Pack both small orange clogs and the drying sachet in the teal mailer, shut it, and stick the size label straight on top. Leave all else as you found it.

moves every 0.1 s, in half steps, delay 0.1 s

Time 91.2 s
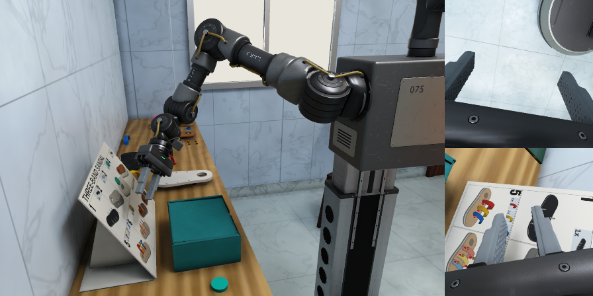C520 R444605438480563425456426449030e494508501 L670603371490599498484500599098e733515382

B484501488
L498498504 B474501482
B465501478
R499500511 B457501473
L498498504 B450502467
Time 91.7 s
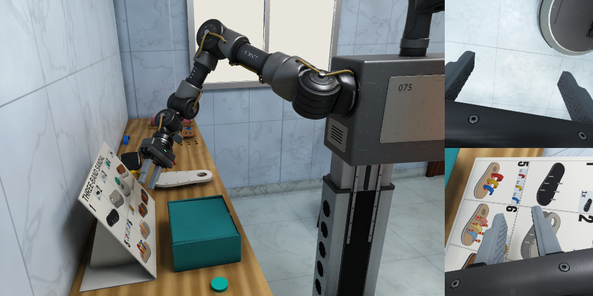C520 R441605462475563427452426452030e495508526 L661603379490600499491500600098e724515388

B443502461
B438502457
B434503453
B430503448
B429504448
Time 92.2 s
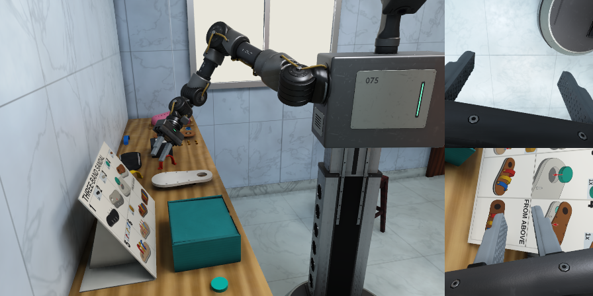C520 R440605524463563432445426461030e505508580 L643603406490600501507500600098e706515405

R501498503 B429503448
R502498501 B429504448
B430503450
L501502498500502500500 B432503450
B438503455
